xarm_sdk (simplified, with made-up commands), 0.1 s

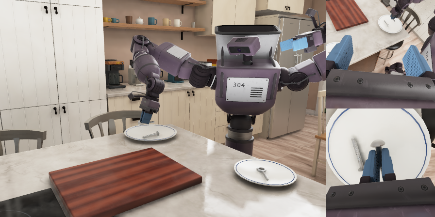R 398 -480 71, 22 -25 -94, -77 -63 -1, 9. L 436 117 418, 17 -94 -31, -98 -17 -2, 94. Camera 1564 -174 405, -96 -18 -22, -18 98 0
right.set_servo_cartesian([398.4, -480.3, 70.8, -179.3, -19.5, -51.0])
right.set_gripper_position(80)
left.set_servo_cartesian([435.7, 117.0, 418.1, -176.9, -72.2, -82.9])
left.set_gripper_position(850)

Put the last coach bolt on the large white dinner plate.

right.set_servo_cartesian([400.5, -480.5, 48.5, -179.3, -19.6, -51.0])
right.set_gripper_position(0)
left.set_servo_cartesian([436.1, 116.9, 418.0, -177.0, -72.2, -82.8])
